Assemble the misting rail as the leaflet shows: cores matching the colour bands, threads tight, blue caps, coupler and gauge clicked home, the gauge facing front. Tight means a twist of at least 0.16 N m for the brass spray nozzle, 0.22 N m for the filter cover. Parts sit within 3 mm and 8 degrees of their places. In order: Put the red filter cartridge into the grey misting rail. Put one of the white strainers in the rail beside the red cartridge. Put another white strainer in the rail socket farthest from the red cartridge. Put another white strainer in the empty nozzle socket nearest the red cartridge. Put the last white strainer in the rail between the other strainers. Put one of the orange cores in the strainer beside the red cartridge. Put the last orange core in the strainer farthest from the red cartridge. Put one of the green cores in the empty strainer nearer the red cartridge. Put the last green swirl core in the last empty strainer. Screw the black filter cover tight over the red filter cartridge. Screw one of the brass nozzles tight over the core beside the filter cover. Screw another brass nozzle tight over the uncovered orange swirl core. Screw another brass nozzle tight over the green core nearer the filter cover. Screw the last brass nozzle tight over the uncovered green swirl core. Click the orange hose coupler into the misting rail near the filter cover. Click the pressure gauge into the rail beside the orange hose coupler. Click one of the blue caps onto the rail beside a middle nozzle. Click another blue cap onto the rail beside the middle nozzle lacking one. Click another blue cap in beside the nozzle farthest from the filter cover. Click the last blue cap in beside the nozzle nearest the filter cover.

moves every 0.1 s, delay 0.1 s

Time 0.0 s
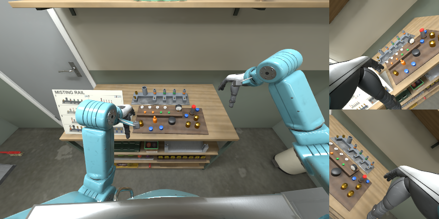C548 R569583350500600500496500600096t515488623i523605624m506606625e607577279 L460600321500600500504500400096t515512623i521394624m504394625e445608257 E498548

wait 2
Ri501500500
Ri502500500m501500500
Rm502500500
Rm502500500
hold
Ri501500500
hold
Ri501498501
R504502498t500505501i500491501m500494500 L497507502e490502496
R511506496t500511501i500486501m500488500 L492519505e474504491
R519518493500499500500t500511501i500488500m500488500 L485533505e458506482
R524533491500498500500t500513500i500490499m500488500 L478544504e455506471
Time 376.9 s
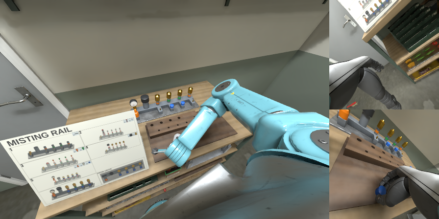C545 R514637318500600500531500595023t515528624i524567625m506566625e558562334 L399668205500600500550500413096t515512623i521394624m504394625e434571136 E470546

Rt500501500i500501500m500501500
R500499501t500506498i499498499m500498499
R501491504500501500500t501512497i499495499m500495498
R504481510t501515495i499492498m500493497
R511475524500502500500
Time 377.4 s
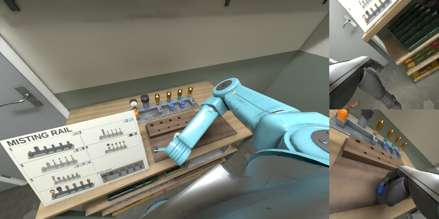C545 R514635319500600500532500595020t515530624i524566625m506565625e558561334 L399668205500600500550500413096t515512623i521394624m504394625e434571136 E470546

R516475537500504500500t501514496i499492498m499492498
R519478545499505500500e538470496
R520482548500505500500e536472494
R520484549500505500500t502514496m500493497
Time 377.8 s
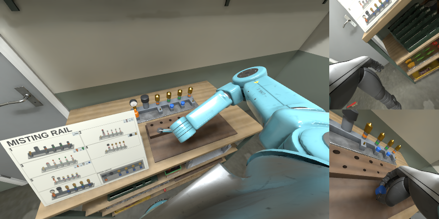C545 R520626332500600500536500593019t515531624i524566625m506564625e572550334 L399668205500600500550500413096t515512623i521394624m504394625e434571136 E470546

R521486549500506500500
R521488550500507500500
R522490550501507500500
R521491550501506500500
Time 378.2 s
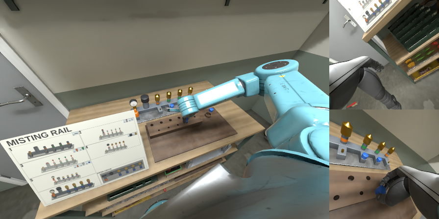C545 R529619355500600499545501589019t515530624i524565625m506564625e584543330 L399668204500600500550500413096t515512623i521394624m504394625e434571136 E470546

R521492550501506500500e506492497
R522494551501507500500e500493500
R522496551500507500500
R521498550500506500500
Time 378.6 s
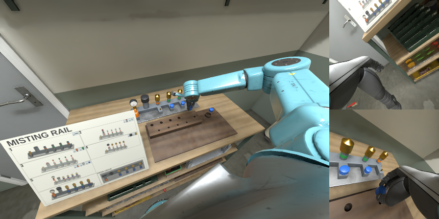C545 R537617374500600500552500585019t515530624i524565625m506564625e587540329 L399668205500600500550500413096t515512623i521394624m504394625e434571136 E470546

R521500550501505499500
R521504550501505499500
R520509547501504500500
R514514535501503500500
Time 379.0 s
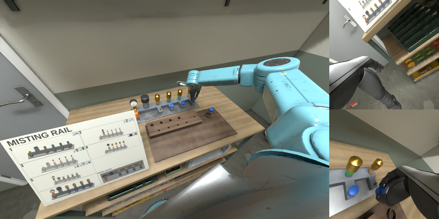C545 R546617396500600499559500580019t515530624i524565625m506564625e583541331 L399668205500600500550500413096t515512623i521394624m504394625e434571136 E470546

R509517522
R504515510e489505504
R501510503
R499504500
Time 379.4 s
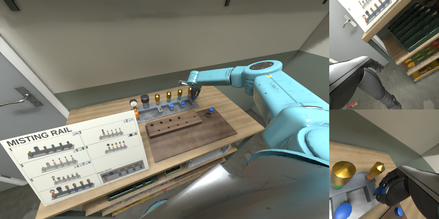C545 R551623406500600500562500579019t515530624i524565625m506564625e577545334 L399668204500600500550500413096t515512623i521394624m504394625e434571136 E470546

hold
hold
hold
R499503499500500499500
R499506498500500498500
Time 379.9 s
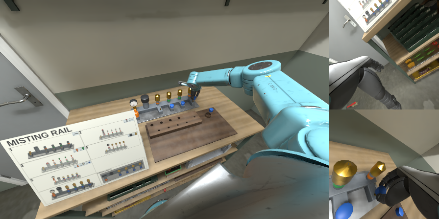C545 R551624406500600500561500579019t515530624i524565625m506564625e576545334 L399668204500600500550500413096t515512623i521394624m504394625e434571136 E470546

R499508499
R499509500
R500506500
hold
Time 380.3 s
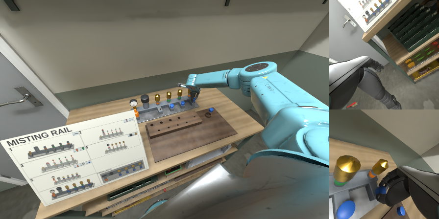C545 R550627406502600500561499579019t515530624i524565625m506564625e574546334 L399668205500600500550500413096t515512623i521394624m504394625e434571136 E470546

Rt500514496i498492498
hold
R500501500t500517495i498490497m500493497
R500504500t501519494i499489497m500491497
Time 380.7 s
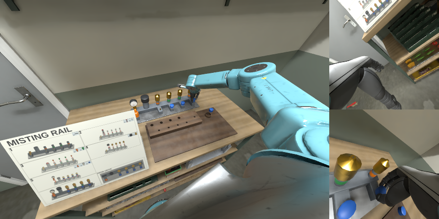C545 R551628406502600500561499579019t515530624i524565625m506564625e574547334 L399668204500600500550500413096t515512623i521394624m504394625e434571136 E470546

R500507499t502520493m500491496
R500506500
R500503500
R500505500
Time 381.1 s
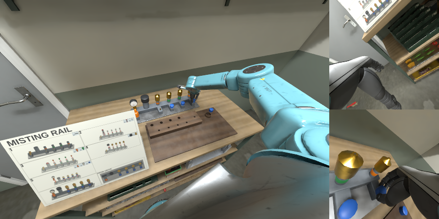C545 R550629406502600500561499579019t515531624i524565625m506564625e574548334 L399668205500600500550500413096t515512623i521394624m504394625e434571136 E470546

R500509500
R500510499
R500508499
R500503499
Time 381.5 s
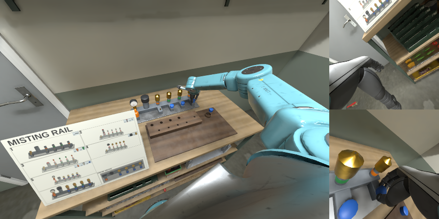C545 R551630407502600501562498579018t514531624i524564625m506564624e573548335 L399668205500600500550500413096t515512623i521394624m504394625e434571136 E470546

R500498499
R500497499
R500496500
hold
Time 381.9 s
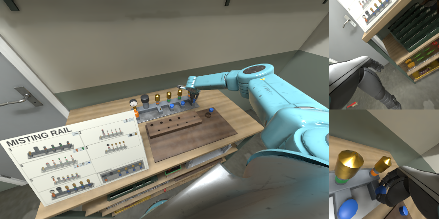C546 R550630406502600500561498579019t515531624i524565625m506564625e574548334 L399668204500600500550500413096t515512623i521394624m504394625e434571135 E470546

R500496500
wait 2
R500498500t501510497i499494498m500495498
R500500499t500501500i500500501m500499500
R500500499t500499500i500501500m500501500
R500499499t500499500i500502500m500502500
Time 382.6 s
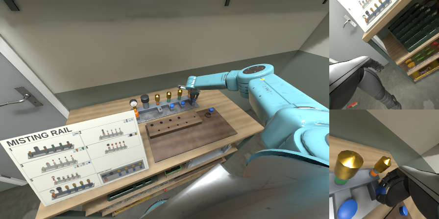C545 R551629406502600501561498579021t515529624i525566626m507565625e574548334 L399668204500600500550500413096t515512623i521394624m504394625e434571136 E470546

R500491500t500498499i500502499m500502499
R501481499499501500500t500498500i500503500m500503500
R505472497500505500500t500494500i500505500m500506500
R512471494500511500500i499504500e511484497
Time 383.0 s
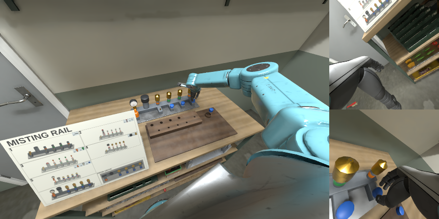C545 R551624406502600500563499578026t515527624i525569625m507568625e575546334 L399668205500600500550500413096t515512623i521394624m504394625e434571136 E470546

R525476488500518500500m500503500
R536484481499524501500
R544495477500529501500
R545505476500531501500
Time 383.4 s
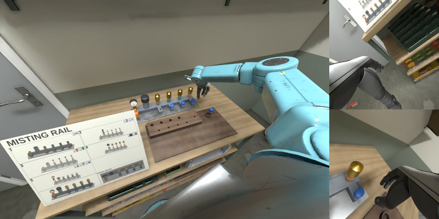C545 R560615401501600500579499562035t515522624i524572625m507572625e582541331 L399668204500600500550500413096t515512623i521394624m504394625e434571136 E470546

R543517478500530500500
R537526481500527500500
R526528487500520500500
R514525493500512500500e493508503
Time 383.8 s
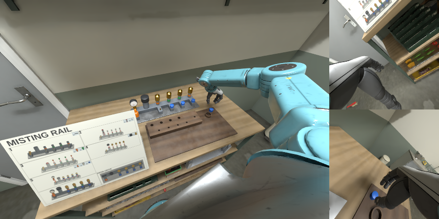C545 R579623391500600500598500519035t515522624i524572625m507572625e588544328 L399668204500600500550500413096t515512623i521394624m504394625e434571136 E470546

R504518497500505500500
R501510500
R500504500
R500501500
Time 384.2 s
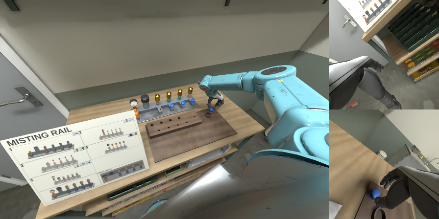C545 R582629390500600500599500512035t515522624i524572625m507572625e586547329 L399668205500600500550500413096t515512623i521394624m504394625e434571136 E470546

hold
hold
R500506500
R500512500
R499515500
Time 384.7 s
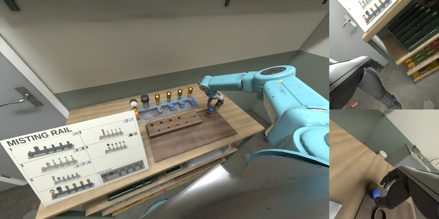C545 R582630390500600500599500512035t515522624i524572625m507572625e585547330 L399668205500600500550500413096t515512623i521394624m504394625e434571136 E470546

R499516500
R500512500
R500508500
hold
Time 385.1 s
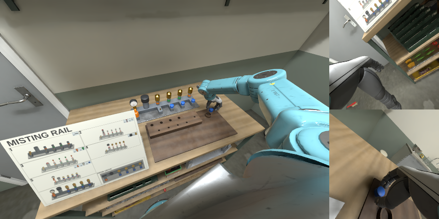C545 R582636390500600500599500512035t515522624i524572625m507572625e583550330 L399668204500600500550500413096t515512623i521394624m504394625e434571136 E470546

R500501500
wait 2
Rt501502500i500498500m500498500
Rt501504500i500495500m500496500
Rm500496500
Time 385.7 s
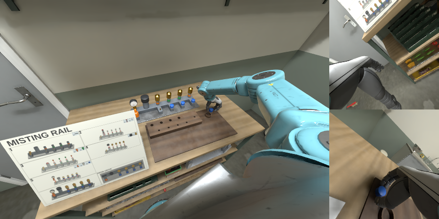C545 R581637390500600500599500513033t515523624i524571625m507571625e582551330 L399668204500600500550500413096t515512623i521394624m504394625e434571136 E470546

Rt500504500i500495500m500496500
Rt500503500i500495500m500496500
Rt500503500m500496500
Rt500503500i500495500m500496500
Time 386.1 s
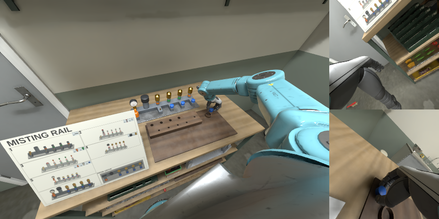C545 R581637390500600500599500512024t515527624i524565625m507566625e582551330 L399668205500600500550500413096t515512623i521394624m504394625e434571136 E470546

R499499500t500499500i500501500m500495500
R496488500t500503499i500498499m500499499
R491476500500498500500t501509498i499496499m500497499
R476470499500496500500t501515496i499493498m499496498
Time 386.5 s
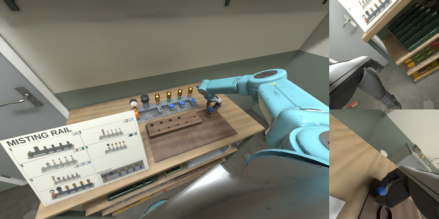C545 R581636390500600500599500512023t515526624i524564625m507563625e583550330 L399668204500600500550500413096t515512623i521394624m504394625e434571136 E470546

R460470497499494500500t501511498i499495499m499496499
R449475497499493500500t501511497i499494498m500495498e485487508
R445481497500492500500t501512497i499493498m500494498
R444486497500491500500t501513497
